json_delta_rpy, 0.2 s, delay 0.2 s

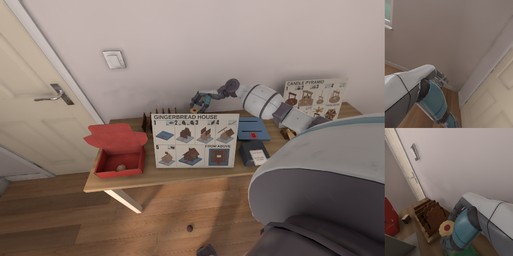R 659 -447 925, -2 70 -71, 100 7 3, 28, tips 21 23 154, 22 90 155, 9 54 86. L 536 462 1077, 81 -12 -57, -14 -99 0, 119, tips 21 14 152, 30 -130 154, 6 -130 154. Base. Camera 135 -46 1508, 53 -38 -76, -58 -81 0

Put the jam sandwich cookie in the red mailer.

{"right": {"position": {"x": -3.0, "y": 18.0, "z": 51.3}, "rotation": {"roll": 0.9, "pitch": -2.1, "yaw": -1.1}, "grip": 0.11}}
